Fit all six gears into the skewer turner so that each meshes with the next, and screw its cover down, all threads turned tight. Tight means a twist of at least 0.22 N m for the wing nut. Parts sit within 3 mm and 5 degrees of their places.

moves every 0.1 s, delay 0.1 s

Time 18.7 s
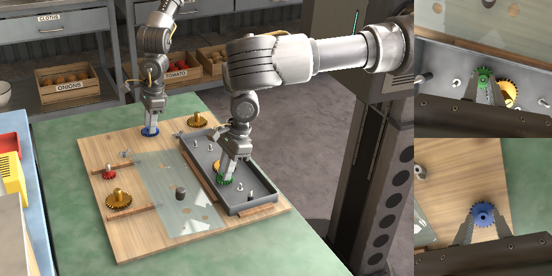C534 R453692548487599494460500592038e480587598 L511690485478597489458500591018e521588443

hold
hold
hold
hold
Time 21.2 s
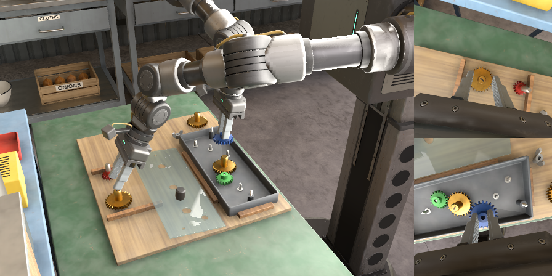C534 R512677515487599494460500592018e483579555 L441679464454587480460500592037e521591451

hold
hold
hold
R500511500500506500500e501507497 L501509500
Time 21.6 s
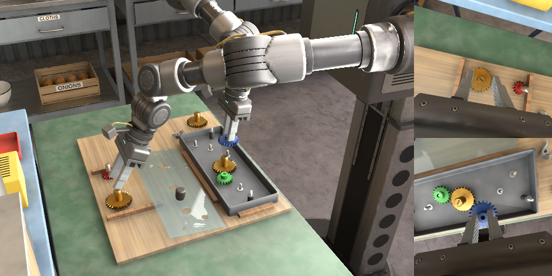C534 R515677514487599494460500592018e484580552 L441679465454587480460500592037e521591451

R500522501500511500500e502516494 L501518500e502518502
R499524501500510500500 L501524501e502523505
R499520501500505500500 L500523500e502521507
R500517500 L500519501
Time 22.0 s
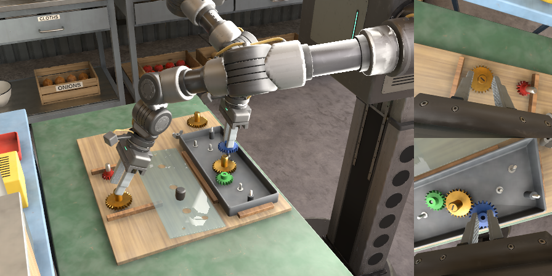C534 R515684514486599496470500596018e484585551 L441685465454587480460500592037e521597452

R501515501 L501514501
R500509500 L501508501
R500503500
hold
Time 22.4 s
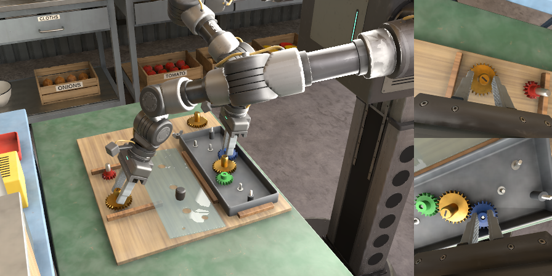C534 R514690514486599496472500596018e485591551 L441691465454587480460499592037e522602455

hold
R500501500500500500520 L500500500499500499462
hold
L500500500500500500500
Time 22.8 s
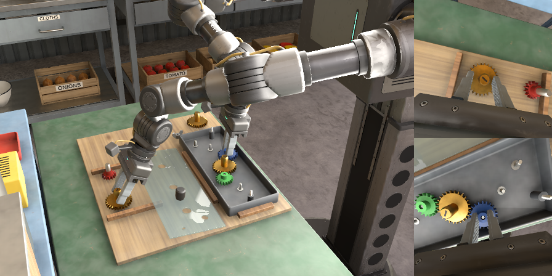C534 R514690514486599496472500596018e485591551 L441691465455587480460500592037e522602455

hold
hold
hold
R500493501 L500494500
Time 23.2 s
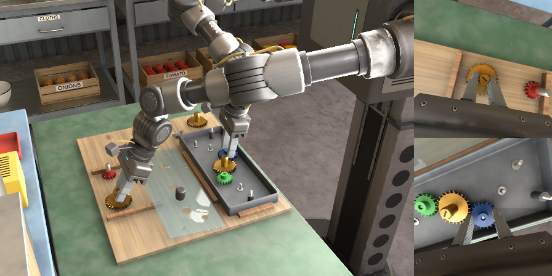C534 R514691514486599496472500596038e485591551 L441692465454587480460500592019e522602455

R500482501 L500483500
R499471503 L500469500
R496465509500499500500 L501458500
R490472522500498500500 L511460502
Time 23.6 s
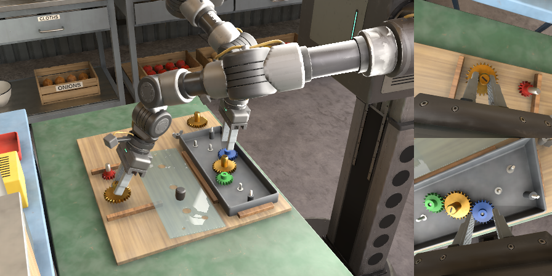C534 R513680516486599496471500596038e484582553 L441681465454587480460500592019e521594451

R483487537500497500500 L527472505
R479500546500497499500 L541486507
R477504548500497499500 L547496507
R477504548500497500500e496500564 L551501507e505494478
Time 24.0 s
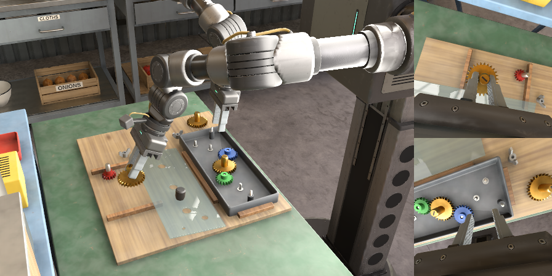C534 R506677530487599495468500595038e480579569 L454673467454586480460500592019e522586441

R479503547501497500500 L552502507e503495483
R478503547501497500500 L553502507e503497489
R477503548500496500500 L553502508e500492497
R479503543 L553503508e498487506
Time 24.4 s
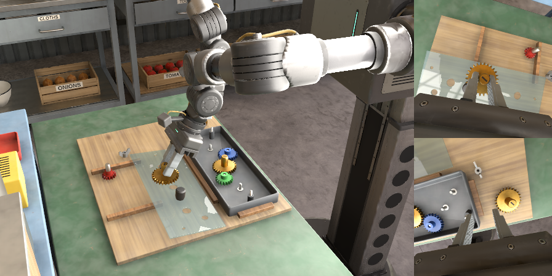C534 R497679550487599495463500593038e480579596 L475674469454586480460500592019e523584433

R484503535500498500500 L553503508e496483515
R491502521500498500500 L553503508e495481524
R496500508 L553503506e494483531
R499499501 L553503506e494486539
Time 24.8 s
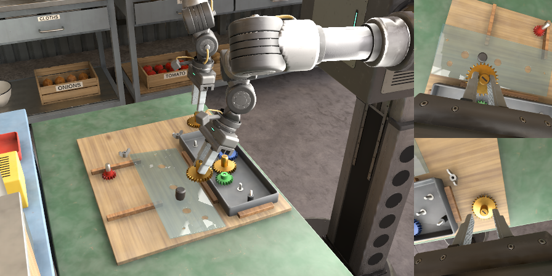C534 R491680563488599494460501592038e486580617 L497675473454586480460500592019e522578438

L553503507e495489545
L547503506e497496545
L536502505
L523500503
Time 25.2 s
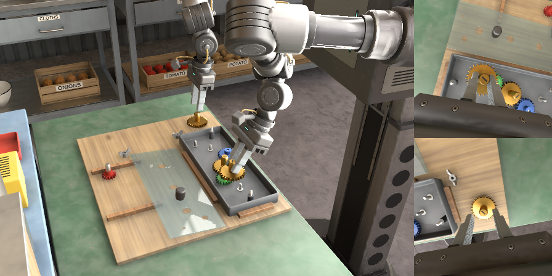C534 R491680563488599494460500592038e486580618 L517676475454587480460500592019e520574455

L511500501
hold
hold
hold
